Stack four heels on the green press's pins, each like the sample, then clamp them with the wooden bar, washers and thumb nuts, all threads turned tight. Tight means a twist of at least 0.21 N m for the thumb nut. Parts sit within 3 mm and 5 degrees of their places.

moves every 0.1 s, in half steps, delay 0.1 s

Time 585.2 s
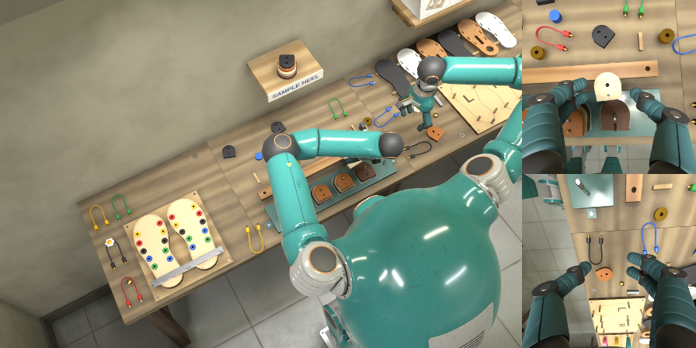C562 R603832470501600501454500589051t500466645i512533647m488533646e675774455 L558851451476588540592507538060t500539646i512462647m488462647e500785416

L495512504
L500506500500500500500
hold
hold
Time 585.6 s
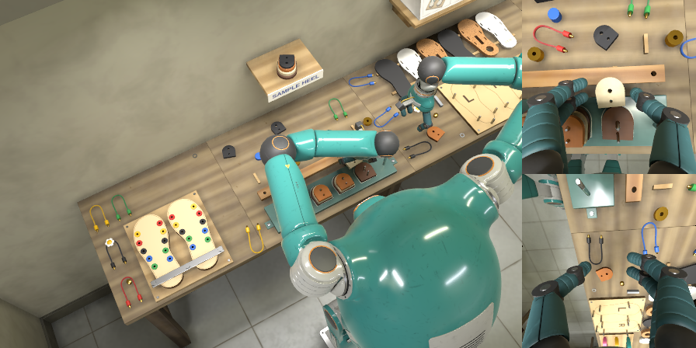C562 R603832470501600501454500589051t500466645i512533647m488533646e675774455 L558853452476588540592508539060t500539646i512462647m488462647e499785416

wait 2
L501510503498500496500
L500520504496500495500
L498526503
L499526502498502499500
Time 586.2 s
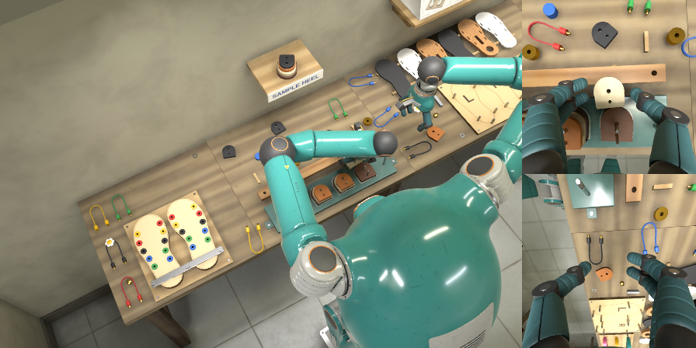C562 R603832469501600501454500589051t500466645i512533647m488533646e675774455 L558856452478590538592506539060t500539646i512462647m488462647e499788416

L500520500
L501512498t500496500i500504500m500504500
L501506498t500495500i500505500m500505500
L500504500t500495500i500505500m500505500
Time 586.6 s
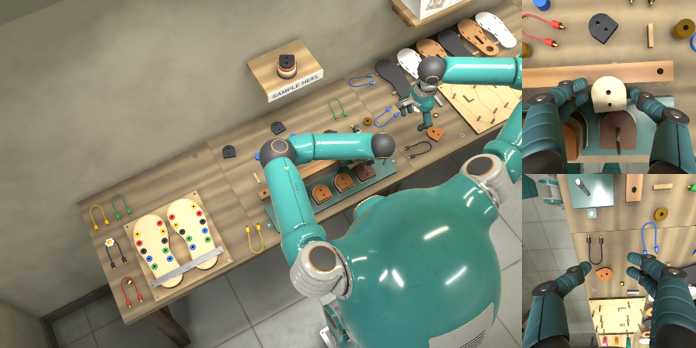C562 R603832469501600501454500589051t500466645i512533647m488533646e675774455 L558859452478590538592506538058t500538646i512463647m488463647e499790416

Lt500495500i500505500m500505500
Lt500495500i500505500m500505500
Lt500498500i500502500m500502500
Lt500495499i500503499m500504499
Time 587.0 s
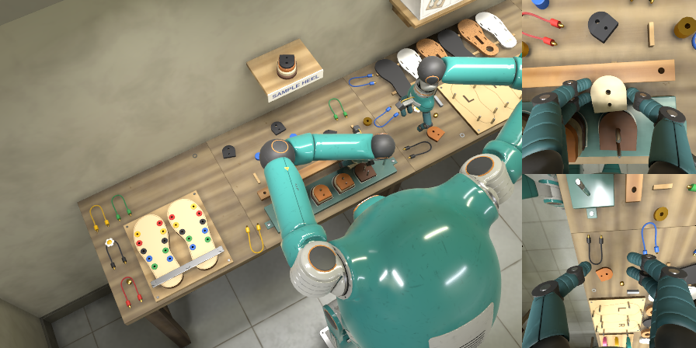C562 R603832469501600501454500589051t500466645i512533647m488533646e675774455 L558860452478590538592506538048t500533646i512469647m488467647e499790416

hold
L500494500t500493499i500504499m500506499
L500486500t500494499
L500482500m500507499
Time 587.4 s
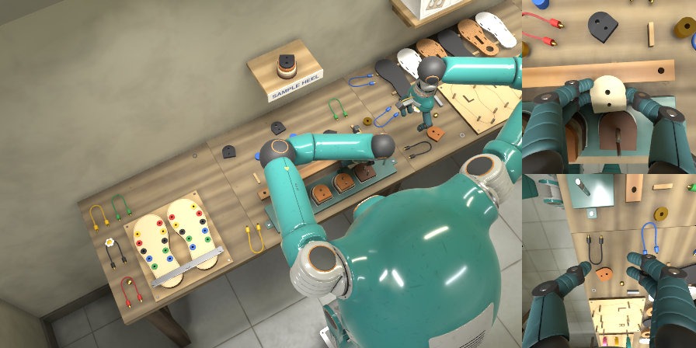C562 R603832470501600501454500589051t500466645i512533647m488533646e675774455 L558859452478590538592506538045t500532645i512471646m488467647e499789416

L500482500
L500486500
L500492500
L500496500
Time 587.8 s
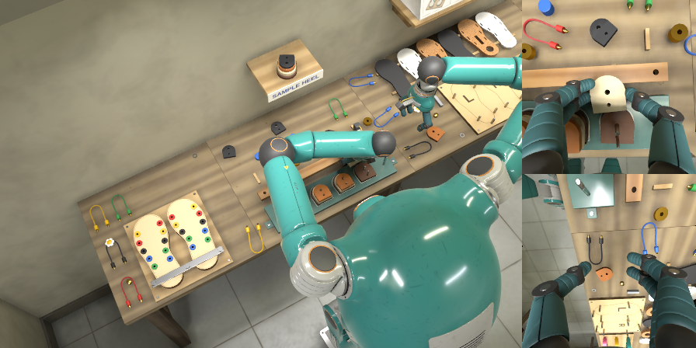C562 R603832469501600501454500589051t500466645i512533647m488533646e675774455 L558856452478590538592506538045t500531645i512473646m488467647e498787416

hold
hold
hold
L500490500
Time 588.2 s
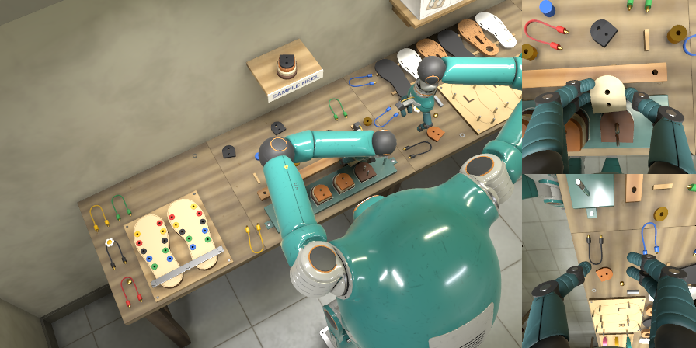C562 R603832469501600501454500589051t500466645i512533647m488533646e675774455 L558855452478590538592506538045t500531645i512473646m488467647e498787416

L503478495
L519470467495504497500
L535470442489506495500
L541482448487508494500
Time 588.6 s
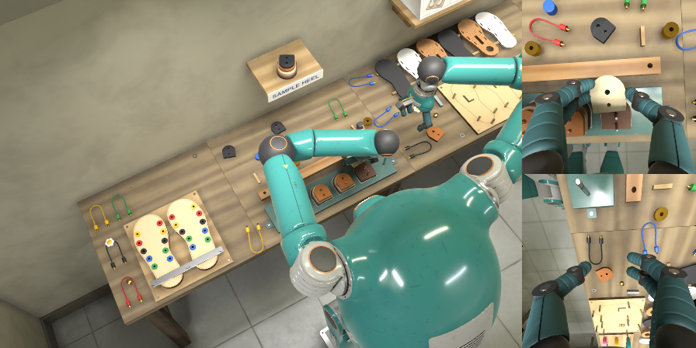C562 R603832470501600501454500589051t500466645i512533647m488533646e675774455 L562849446481592535593506535045t500531645i512473646m488467647e499785416

L536498466489508495500
L521508482492504497500
L506510494
L500508500
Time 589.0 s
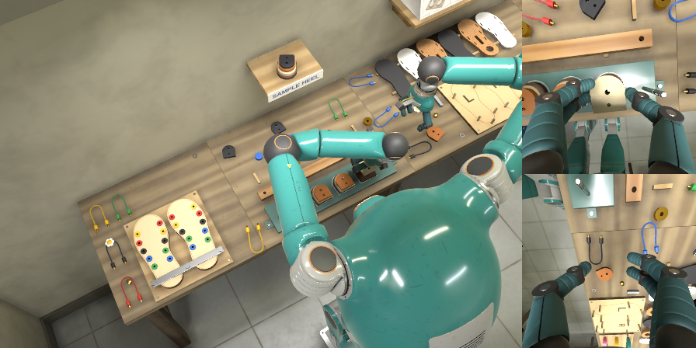C562 R603832470501600501454500589051t500466645i512533647m488533646e675774455 L567850441484594531595505532045t500531645i512473646m488467647e502786417

hold
hold
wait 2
L502504501500502500500
L503508502
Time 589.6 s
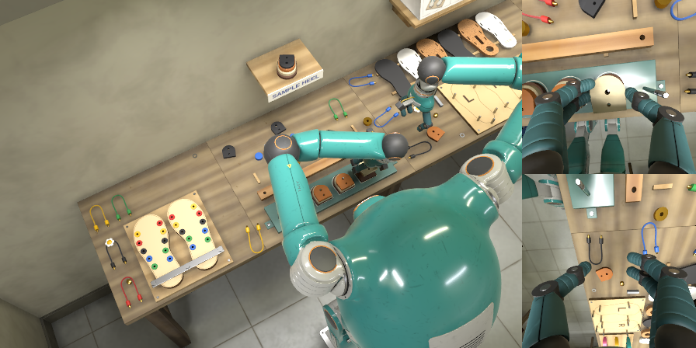C562 R603832469501600501454500589051t500466645i512533647m488533646e675774455 L567851441485594531595505531045t500531645i512473646m488467647e502786417

L502508501500502500500
L500506500
L500506500
L500508500
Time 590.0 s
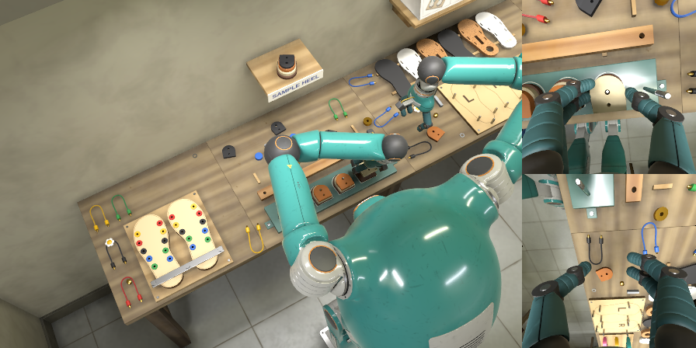C562 R603832469501600501454500589051t500466645i512533647m488533646e675774455 L567853441485594531595505531045t500531645i512473646m488467647e502787417

L500510500
L500514500
L500520500
L500522500
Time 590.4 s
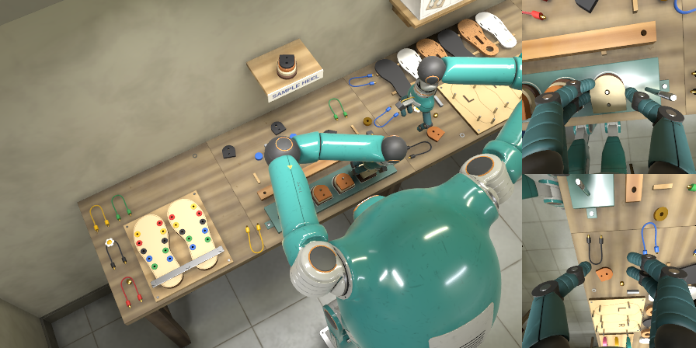C562 R603832469501600501454500589051t500466645i512533647m488533646e675774455 L567856441485594531595505531045t500531645i512473646m488467647e502789417

L500518500
L500510500t500496499m500506499
L500506500t500499500m500502500
L500504500t500501500i500499500m500499500
